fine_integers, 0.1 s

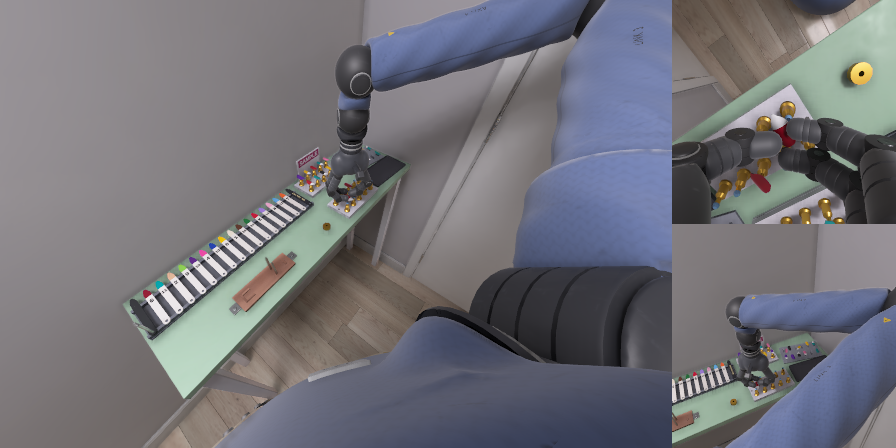R 603 -299 63, 3 0 -100, 17 99 1, 0, tips 0 -13 158, 15 12 161, -15 5 159. Base. Camera 125 -39 571, 58 -27 -77, -42 -91 0
60264,-29915,6343,2668,31053,65,0,0,-1346,15848,1517,1150,16062,-1517,547,15910,0,0,0

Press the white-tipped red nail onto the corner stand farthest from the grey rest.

59730,-29490,5684,2405,31170,128,0,0,-1150,15742,1517,787,15903,-1517,529,15915,-3,-1,2
